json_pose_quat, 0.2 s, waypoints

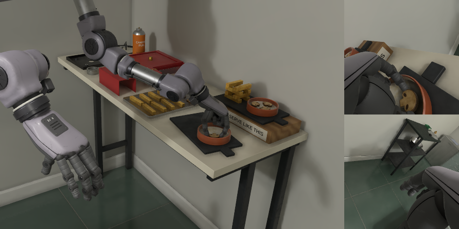R 491 -382 219, 0 0 -100, 100 0 0, 96, tips 15 -12 123, 26 105 124, 5 106 125, -16 106 122, -40 102 103. L 597 244 42, 0 0 -100, -88 -48 0, 19, tips 15 -22 124, 23 -70 125, 5 -44 66, -12 -41 60, -27 -39 53. Base. Camera 884 -860 652, -34 83 -44, 92 40 5
{"right": {"position": [0.491, -0.382, 0.219], "rotation": [0.000, 0.707, 0.707, 0.000], "gripper": 0.096, "thumb": [0.015, -0.012, 0.123], "index": [0.026, 0.105, 0.124], "middle": [0.005, 0.106, 0.125], "ring": [-0.016, 0.106, 0.122], "little": [-0.040, 0.102, 0.103]}, "left": {"position": [0.597, 0.244, 0.042], "rotation": [0.000, 0.859, -0.512, 0.000], "gripper": 0.019, "thumb": [0.015, -0.022, 0.124], "index": [0.023, -0.070, 0.125], "middle": [0.005, -0.044, 0.066], "ring": [-0.012, -0.041, 0.060], "little": [-0.027, -0.039, 0.053]}, "base": [0.000, 0.000, 0.000]}

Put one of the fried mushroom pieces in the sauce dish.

{"left": {"position": [0.597, 0.245, 0.040], "rotation": [0.002, 0.860, -0.510, 0.001], "gripper": 0.005, "thumb": [0.017, -0.028, 0.123], "index": [0.022, -0.065, 0.124], "ring": [-0.012, -0.042, 0.059]}}
